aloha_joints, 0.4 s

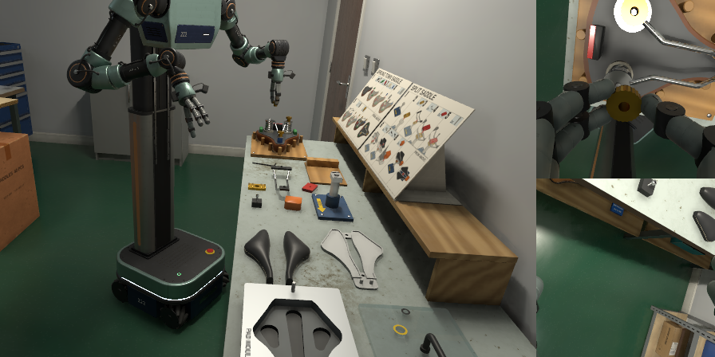R joints -28 26 143 7 -81 53, 379 -300 208, 55 -11 -83, 68 -51 52, 126, tips 0 -75 146, 12 74 147, -12 74 147. L joints -14 49 134 48 -105 162, 328 336 204, 3 2 -100, 63 -77 0, 19, tips 0 19 145, 12 -16 146, -12 -17 146. Torso joints 858. Base. Camera 1164 -1299 557, -42 83 -38, 87 49 9
[-0.241, 0.860, 2.338, 0.835, -1.827, 2.825, 0.15, 0.000, 0.019, 0.145, 0.012, -0.016, 0.146, -0.012, -0.017, 0.146, -0.486, 0.460, 2.499, 0.117, -1.421, 0.928, 1.00, 0.000, -0.075, 0.146, 0.012, 0.074, 0.147, -0.012, 0.074, 0.147, 0.858, 0.000, 0.000, 0.000]

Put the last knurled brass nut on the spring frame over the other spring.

[-0.334, 0.746, 2.292, 0.714, -1.782, 2.876, 0.04, 0.000, 0.008, 0.141, 0.012, -0.007, 0.143, -0.012, -0.009, 0.143, -0.485, 0.460, 2.499, 0.116, -1.422, 0.927, 1.00, 0.000, -0.075, 0.146, 0.012, 0.074, 0.147, -0.012, 0.074, 0.147, 0.858, 0.000, 0.000, 0.000]
